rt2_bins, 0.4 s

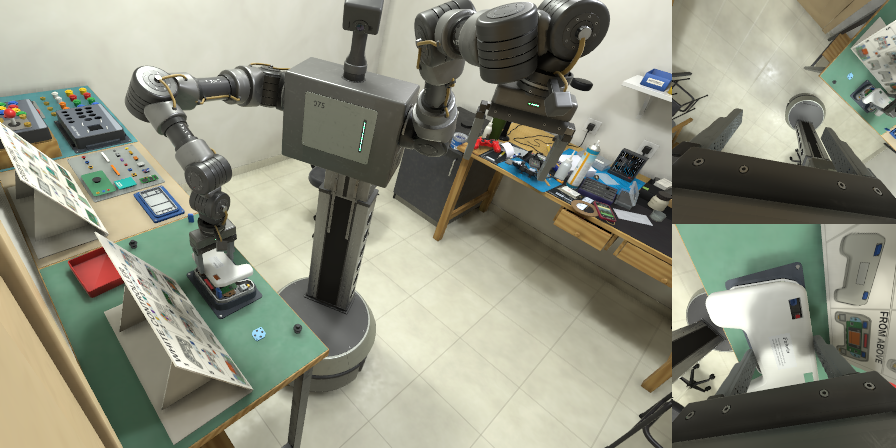R 495 -178 103, 0 0 -100, 90 -44 0, 78. L 481 413 617, 0 0 -100, 0 -100 0, 110. Camera 1126 328 914, -74 -21 -63, -37 92 12

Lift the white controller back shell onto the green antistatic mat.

0 86 76 127 128 128 128 98 128 128 128 128 128 128 0
